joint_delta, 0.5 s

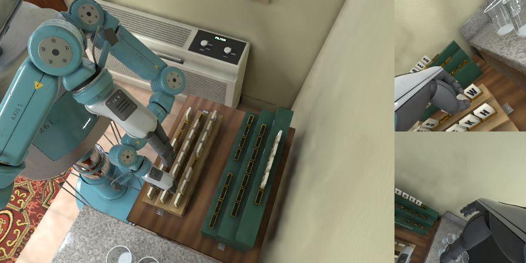R joints 116 -3 -60 70 65 -113 64, 466 38 636, 0 0 -100, 100 0 0, 96, tips 15 -12 123, 21 106 124, 4 106 125. L joints 51 19 -86 104 6 -99 100, 431 64 141, 11 4 -99, -94 -33 -12, 9, tips 16 -30 124, 15 -64 125, 7 -43 74. Torso joints 421. Base. Camera 699 -92 1148, -28 35 -89, 80 60 -2

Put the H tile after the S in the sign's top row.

L449466461409446562542499t500500500i500500500m500500500 B500500500
